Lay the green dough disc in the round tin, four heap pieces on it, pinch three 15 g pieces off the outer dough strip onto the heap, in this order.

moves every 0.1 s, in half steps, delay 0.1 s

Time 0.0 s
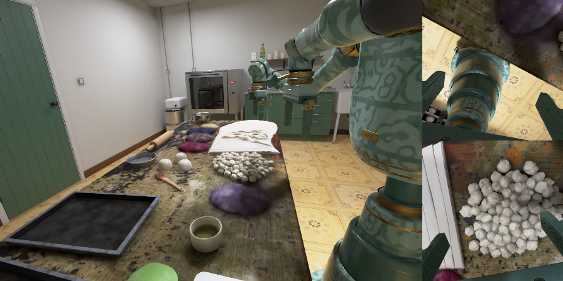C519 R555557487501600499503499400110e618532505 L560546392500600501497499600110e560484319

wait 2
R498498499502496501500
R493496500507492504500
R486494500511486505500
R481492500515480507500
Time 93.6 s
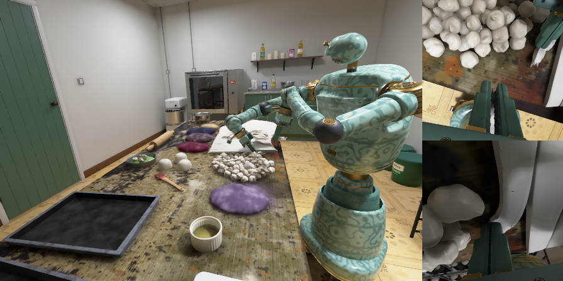C519 R559614511558581492514500599000e580560565 L577587492474597504514500599002e600560424

L506552573500500500506e517550570
L508554562
L506554551
R501500503 L504548535502500501497
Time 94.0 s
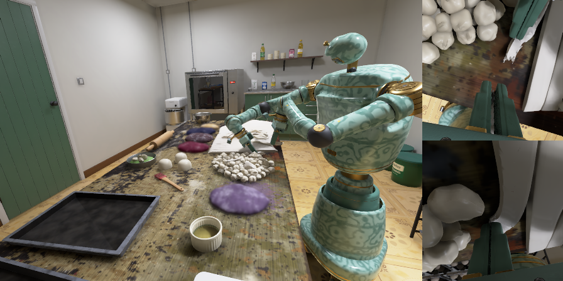C519 R559614511558581492514500599000e580560565 L578599506475597503514500599006e604569437

R502496504501500503518 L503546525
L501548517502502501506
R501498503499500502509 L500546512499502502527e521534511
R499484502 L501526506
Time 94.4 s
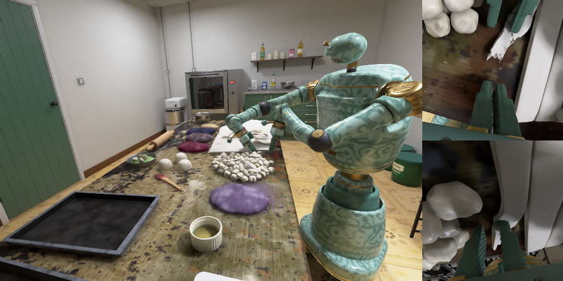C519 R559613511557582492514500599020e580560566 L578610511475597504514500599020e608576441

R495470504 L501504503502500501500
R490466505 L496476500
R486470508 L488456497500500500505
R479482515 L474458500
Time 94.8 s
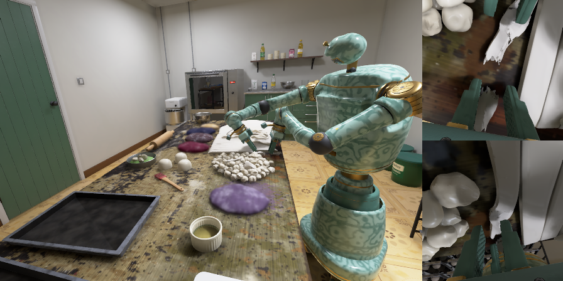C519 R557607512556582491514500599020e579556567 L577608512474596504514500599033e607574441

R476492520 L460474503500500500506
R483496513 L451492502
L448504503500500500507
L446510504
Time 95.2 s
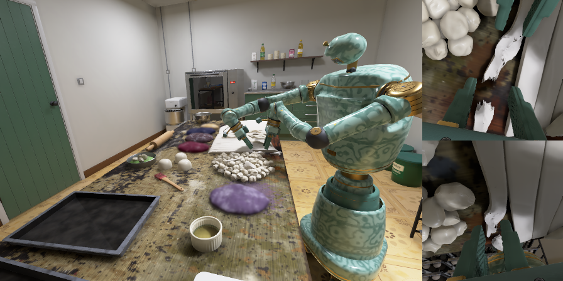C519 R553605515557582491514500599020e578553566 L568604512475597504514500599046e606570445

R502500501 L452510505
L470506502
hold
hold
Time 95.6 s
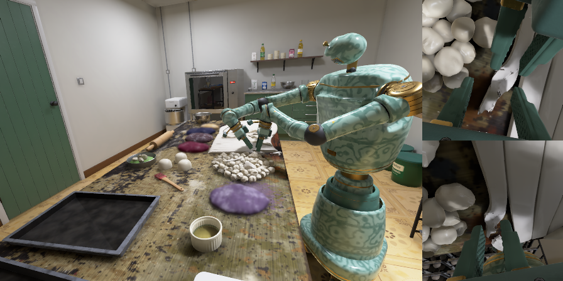C519 R553606516557582492514500599020e578553566 L559606513475597504514500599046e605568447

hold
hold
hold
L502498501
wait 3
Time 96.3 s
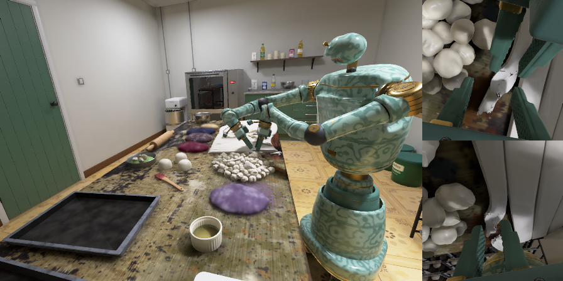C519 R553606515557582492514500599020e578553566 L560606513474597504514500599046e605569447

R500518500
R499534502
R502536501
R500528500
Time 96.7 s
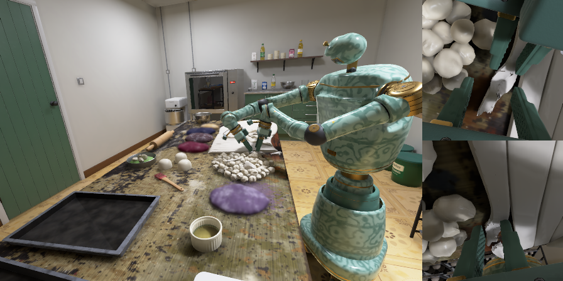C519 R553612516557582491514500599020e578556565 L560606513474597504514500599046e605569447

R500526500 L503498499
R502530501
R502524501502500501479
R502518501
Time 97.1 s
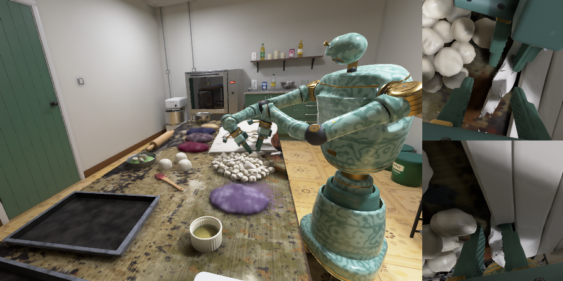C519 R553614516557582492515500599019e578557563 L560605513474596504514500599046e606569447

R502518501499498502500
hold
R501514498
R500506493
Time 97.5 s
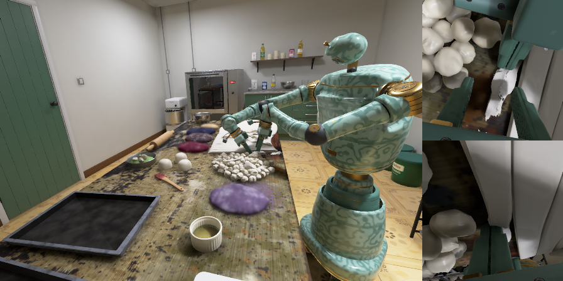C519 R553614516557582492514500599000e578557563 L560605513474597504514500599046e605569447

R499506487
R499512483
R501514484
hold
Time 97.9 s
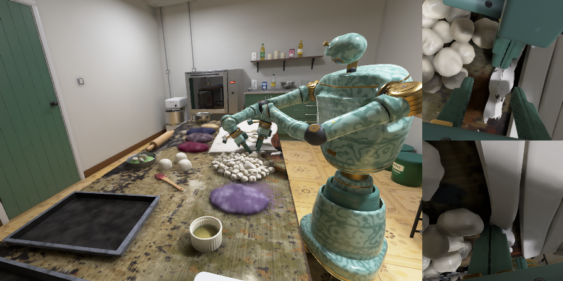C519 R552614513557582492514499599000e578557561 L560605513474596504514500599046e605569447

hold
hold
hold
L491520504
L484538507
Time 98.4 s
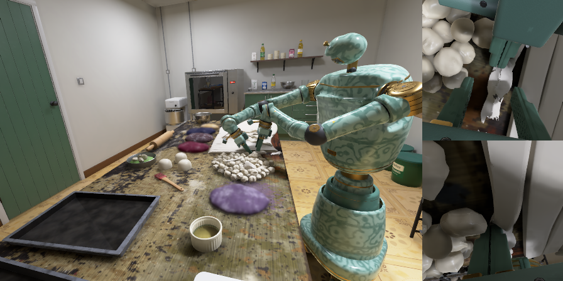C519 R552614513557582493514499599000e578557560 L559608514474597504514500599046e606569448

L490544505
L497538501500500500461
L500522500
L498510496
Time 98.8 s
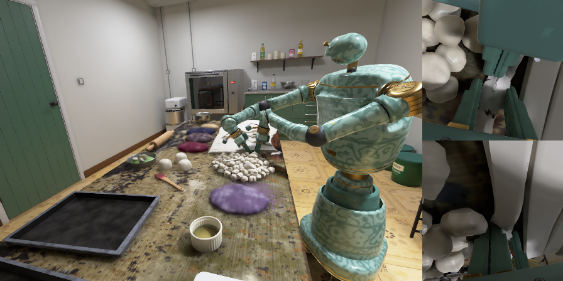C519 R552614513557582492514500599000e578557560 L558614516474596505515499599011e607571450

L496510491
L502500485
L529454457
L559398428
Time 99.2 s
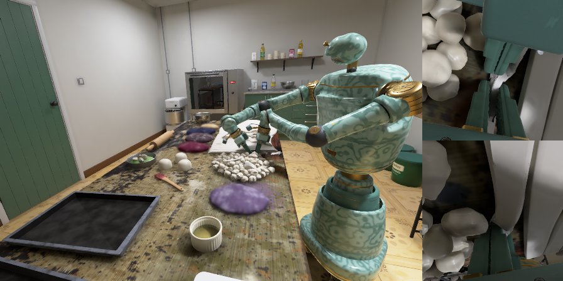C519 R552614513557582492514500599000e578557560 L561610512474597504514499599009e607572445

L563372412499498502497
L538376401500498500497
L517406416
L507452455498500496500
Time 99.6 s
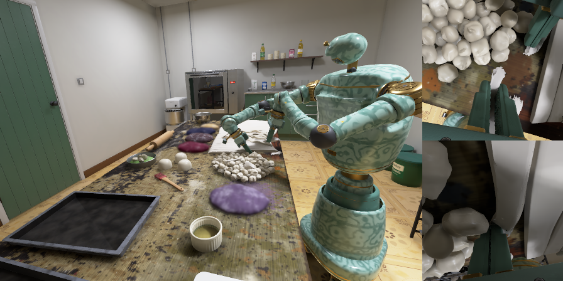C519 R552614513557582492514500599000e578557560 L571585492473596505514499599007e601561424

hold
hold
L499500497498500499500
hold
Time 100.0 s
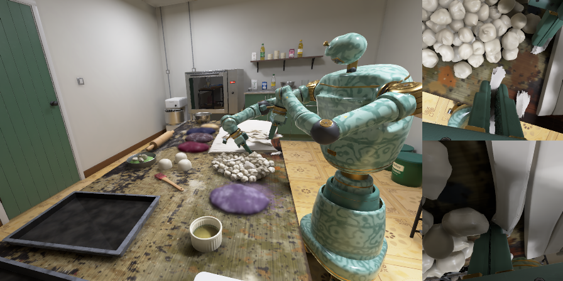C519 R552614513557582492514500599000e578557560 L571584491474597504514500599007e600559423

hold
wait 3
L497500501
hold
hold
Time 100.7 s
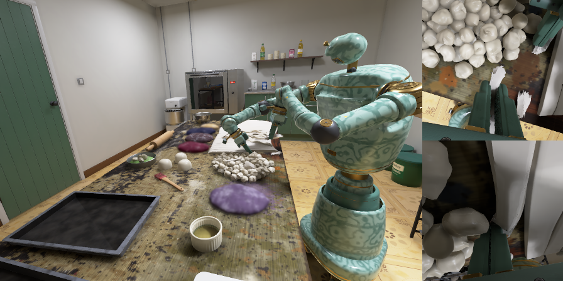C519 R552614513557582492514500599000e578557560 L571584491474597504514500599007e600558423

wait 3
L493500496
L457504482e501496491
L420508466
L401510459
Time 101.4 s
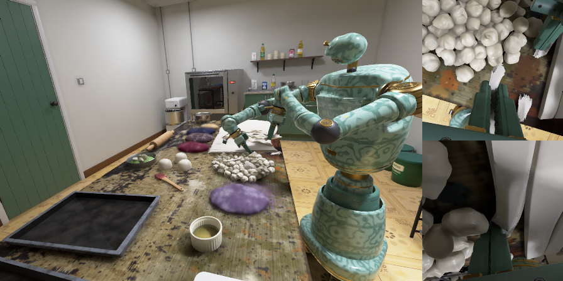C519 R552614513557582492514500599000e578557560 L564584488474597504514500599007e600559422

L399514458
L403518458499500502500
L415524463499500502500
L441534477
